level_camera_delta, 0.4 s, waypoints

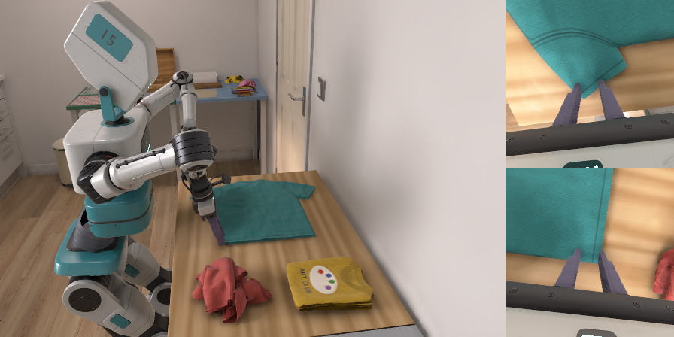R -121 778 1106, 26 97 3, 13 0 -99, 35. L -241 780 1391, 0 100 0, 12 0 -99, 35. Base. Camera 795, -1 43 90, 100 2 0

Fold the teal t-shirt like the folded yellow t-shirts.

R500503501500500500496 L500502500500500500497 B500500500
